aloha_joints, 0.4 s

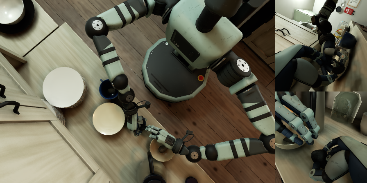R joints 101 18 76 98 27 7 -19, 489 138 43, -26 60 -76, 92 40 0, 14, tips 14 22 90, 14 60 91, 5 37 56, -8 35 50. L joints 120 74 41 114 -12 -32 -109, 475 170 88, 39 -62 -68, -9 71 -70, 36, tips 12 -15 105, 20 -63 105, 6 -64 105, -8 -34 55. Torso joints 577. Camera 475 94 1048, -8 -10 -99, -73 68 -1
[2.089, 1.300, 0.714, 1.990, -0.217, -0.553, -1.906, 0.44, 0.012, -0.015, 0.105, 0.020, -0.063, 0.105, 0.006, -0.064, 0.105, -0.008, -0.034, 0.055, 1.764, 0.307, 1.319, 1.707, 0.473, 0.119, -0.326, 0.17, 0.014, 0.022, 0.090, 0.014, 0.060, 0.091, 0.005, 0.037, 0.056, -0.008, 0.035, 0.050, 0.577]

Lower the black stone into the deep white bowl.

[2.064, 1.290, 0.711, 1.980, -0.251, -0.563, -1.920, 0.45, 0.013, -0.015, 0.105, 0.020, -0.063, 0.105, 0.006, -0.064, 0.105, -0.008, -0.034, 0.055, 1.749, 0.321, 1.323, 1.713, 0.447, 0.117, -0.328, 0.00, 0.014, 0.024, 0.089, 0.014, 0.057, 0.091, 0.005, 0.037, 0.055, -0.008, 0.035, 0.050, 0.577]
